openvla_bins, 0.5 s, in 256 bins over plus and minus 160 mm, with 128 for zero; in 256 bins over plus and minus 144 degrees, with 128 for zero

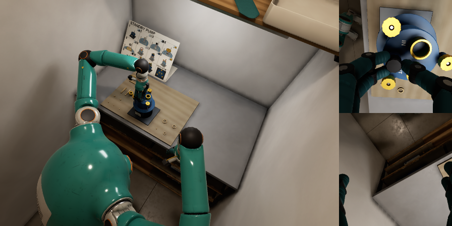R 39 210 822, -11 57 82, -49 -75 45, 126, tips 0 -75 146, 12 74 147, -12 74 147. L -158 -94 1204, -10 57 82, 49 -69 54, 13, tips 0 15 145, 12 -15 146, -12 -15 146. Base. Camera 1145, 11 -57 -82

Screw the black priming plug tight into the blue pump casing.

128 128 128 128 128 128 255 128 128 128 128 128 128 128 128 128 129 129 127 122 161 175 0 128 128 128 128 128 128 128 128 128 128 128 128
